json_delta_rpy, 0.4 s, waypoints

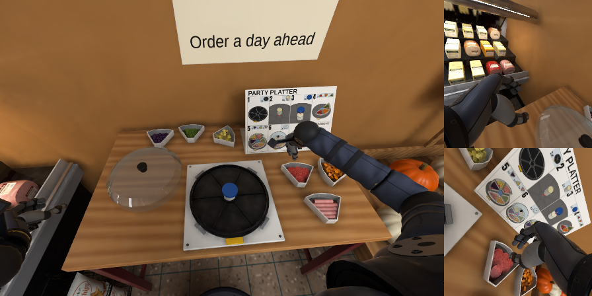R 515 -449 965, -17 -24 -95, 96 -27 -10, 13, tips 15 32 125, 24 60 125, 6 61 125, -10 41 66, -21 39 60. L 498 372 1046, 70 -33 -64, -42 -91 0, 52, tips 15 -13 124, 24 -80 125, 6 -80 125, -10 -40 66, -22 -39 60. Base. Head -17 47. Camera 126 -24 1546, 65 -20 -73, -29 -96 0

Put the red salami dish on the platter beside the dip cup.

{"right": {"position": {"x": 6.9, "y": -48.2, "z": -33.5}, "rotation": {"roll": -3.7, "pitch": 0.2, "yaw": -4.8}, "grip": 0.13, "thumb": {"thumb_x": 0.0, "thumb_y": 1.0, "thumb_z": 0.0}, "index": {"index_x": 0.0, "index_y": 0.0, "index_z": 0.2}, "middle": {"middle_x": 0.0, "middle_y": -0.3, "middle_z": 0.2}, "ring": {"ring_x": 0.0, "ring_y": 0.0, "ring_z": -0.9}, "little": {"little_x": 0.3, "little_y": 0.0, "little_z": 0.0}}, "left": {"position": {"x": 0.5, "y": -0.6, "z": -0.4}, "thumb": {"thumb_x": 0.1, "thumb_y": 0.6, "thumb_z": 0.0}, "index": {"index_x": 0.0, "index_y": -0.6, "index_z": 0.0}, "middle": {"middle_x": 0.6, "middle_y": -0.2, "middle_z": 0.0}, "ring": {"ring_x": -0.3, "ring_y": 0.1, "ring_z": 0.6}, "little": {"little_x": 0.2, "little_y": 0.0, "little_z": 0.1}}}
